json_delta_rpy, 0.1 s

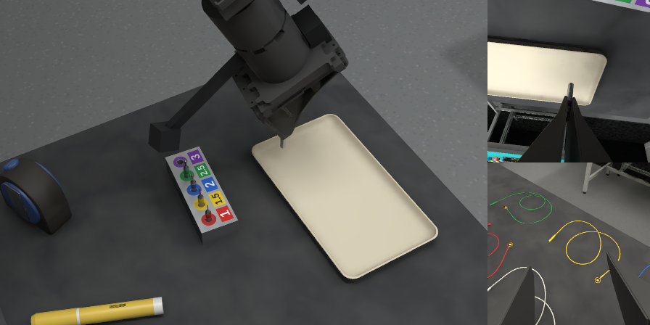R 369 -317 910, 72 52 -47, 67 -70 25, 75. L 420 277 865, 46 -5 -88, 11 99 0, 5. Camera 142 -170 1431, 30 57 -76, 88 -48 -2

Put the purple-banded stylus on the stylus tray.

{"left": {"position": {"x": 4.9, "y": -2.6, "z": -9.2}, "rotation": {"roll": 0.0, "pitch": 0.2, "yaw": -0.8}, "grip": 0.00}}
